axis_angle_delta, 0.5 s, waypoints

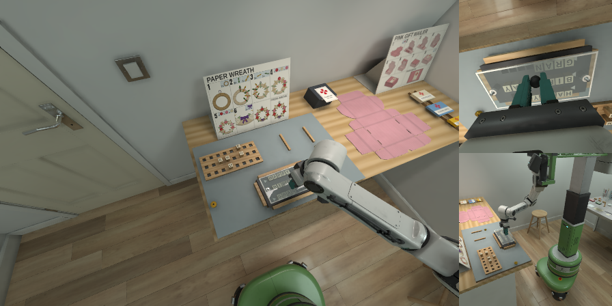R 590 -135 85, 0 0 -100, -1 100 0, 21. Base. Head -20 61. Camera 504 172 670, 46 -17 -87, -34 -94 0

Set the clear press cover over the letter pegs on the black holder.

position: 0.0 0.0 -0.1; rotation: -0.09 -0.99 -0.13 0.1; gripper: 3.6
base: 0.0 0.0 0.0
head: 0.1 0.0
